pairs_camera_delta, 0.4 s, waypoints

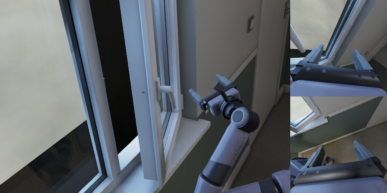R 796 -171 1064, -44 44 78, 70 -38 61, 94. L 202 -34 1035, -36 -47 80, 87 -49 10, 94. Camera 1843, -10 -86 -51

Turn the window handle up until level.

R: position x=+0 y=+0 z=+0 | L: position x=-35 y=+16 z=-11 rotation rx=-2.1 ry=-17.1 rz=-20.4
